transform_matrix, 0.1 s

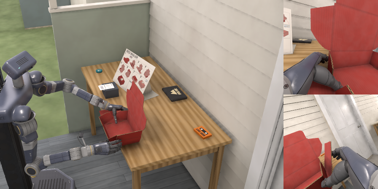R 566 -208 861, 69 68 -25, 72 -59 36, 86, tips 13 -5 124, 21 95 126, 4 97 125, -12 96 122, -28 97 106. L 646 95 803, 39 -66 -64, -92 -28 -28, 96, tips 25 9 123, 21 -99 126, 4 -106 125, -13 -107 122, -28 -104 103. Base. Camera 547 -1662 2085, 11 84 -52, 99 -13 0
right matrix: -0.099 0.721 0.686 0.566 0.432 -0.590 0.682 -0.208 0.896 0.364 -0.253 0.861; gripper: 0.086; thumb: 0.013 -0.005 0.124; index: 0.021 0.095 0.126; middle: 0.004 0.097 0.125; ring: -0.012 0.096 0.122; little: -0.028 0.097 0.106
left matrix: -0.005 -0.920 0.392 0.646 -0.694 -0.279 -0.664 0.095 0.720 -0.276 -0.637 0.803; gripper: 0.096; thumb: 0.025 0.009 0.123; index: 0.021 -0.099 0.126; middle: 0.004 -0.106 0.125; ring: -0.013 -0.107 0.122; little: -0.028 -0.104 0.103
base: 0.000 0.000 0.000

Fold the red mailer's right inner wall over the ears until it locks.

right matrix: -0.119 0.712 0.692 0.571 0.512 -0.554 0.657 -0.201 0.851 0.432 -0.298 0.866; gripper: 0.078; thumb: 0.015 0.006 0.125; index: 0.021 0.095 0.127; middle: 0.004 0.098 0.125; ring: -0.012 0.094 0.122; little: -0.028 0.095 0.107
left matrix: -0.017 -0.918 0.395 0.645 -0.703 -0.270 -0.658 0.094 0.711 -0.289 -0.641 0.798; thumb: 0.012 0.014 0.120; index: 0.021 -0.095 0.127; middle: 0.004 -0.107 0.125; little: -0.028 -0.105 0.102
